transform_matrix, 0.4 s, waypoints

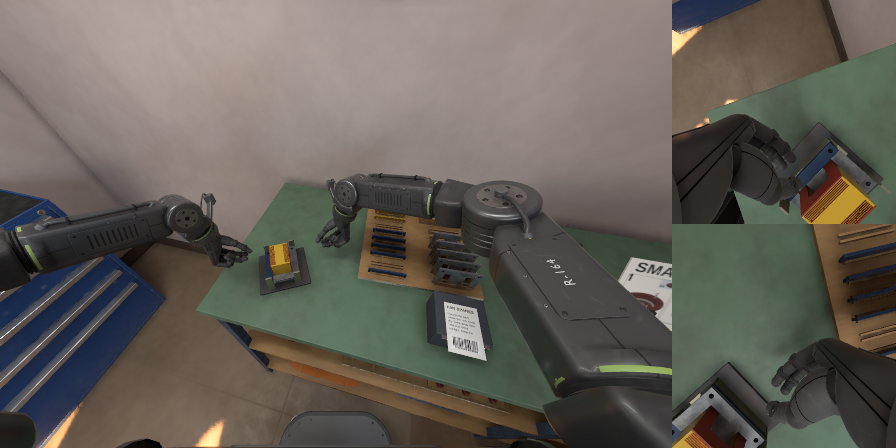R 560 43 949, -25 75 -61, 26 -56 -79, 15, tips 12 26 105, 20 53 106, 6 53 105, -9 34 55, -18 33 50. L 505 251 962, 16 -77 -62, 6 -62 79, 14, tips 13 -26 104, 20 -53 105, 5 -53 105, -8 -34 55, -18 -33 50. Base. Head 0 46. Camera 134 2 1463, 70 0 -72, 0 -100 0
right matrix: 0.933 0.255 -0.255 0.560 0.357 -0.556 0.751 0.043 0.050 -0.791 -0.610 0.949; gripper: 0.015; thumb: 0.012 0.026 0.105; index: 0.020 0.053 0.106; middle: 0.006 0.053 0.105; ring: -0.009 0.034 0.055; little: -0.018 0.033 0.050
left matrix: 0.985 0.061 0.161 0.505 0.164 -0.616 -0.770 0.251 0.052 0.785 -0.617 0.962; gripper: 0.014; thumb: 0.013 -0.026 0.104; index: 0.020 -0.053 0.105; middle: 0.005 -0.053 0.105; ring: -0.008 -0.034 0.055; little: -0.018 -0.033 0.050
base: 0.000 0.000 0.000
head: 0.000 0.800

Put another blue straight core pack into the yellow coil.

right matrix: 0.725 0.630 -0.277 0.600 0.673 -0.566 0.476 -0.045 0.144 -0.531 -0.835 0.955; gripper: 0.014; index: 0.020 0.053 0.105
left matrix: 0.951 -0.309 -0.018 0.543 -0.245 -0.718 -0.651 0.192 0.188 0.623 -0.759 1.000; gripper: 0.015; thumb: 0.013 -0.026 0.105; little: -0.017 -0.033 0.050
head: 0.002 0.799
